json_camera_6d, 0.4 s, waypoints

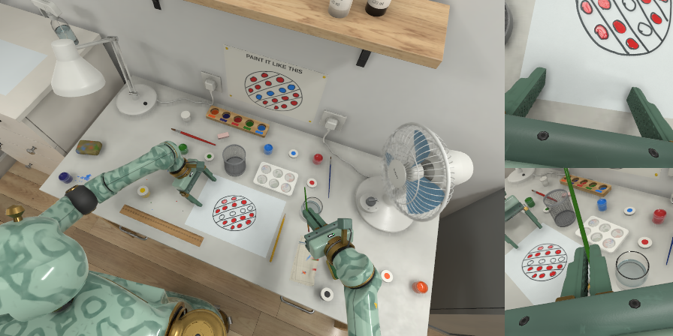R 155 126 773, -36 -51 78, 91 -36 19, 5. L -166 82 1005, 49 58 65, -41 81 -42, 96. Base. Camera 1700, 1 -46 -89
{"right": {"position": [0.155, 0.126, 0.773], "rotation": [-0.182, -0.780, -0.598, 0.914, -0.358, 0.190], "gripper": 0.005}, "left": {"position": [-0.166, 0.082, 1.005], "rotation": [0.770, 0.059, -0.636, -0.409, 0.810, -0.420], "gripper": 0.096}, "base": [0.000, 0.000, 0.000]}

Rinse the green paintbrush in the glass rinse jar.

{"right": {"position": [0.155, 0.125, 0.773], "rotation": [-0.181, -0.781, -0.598, 0.914, -0.358, 0.190], "gripper": 0.000}, "left": {"position": [-0.167, 0.084, 1.010], "rotation": [0.775, 0.062, -0.629, -0.408, 0.809, -0.423], "gripper": 0.096}, "base": [0.000, 0.000, 0.000]}
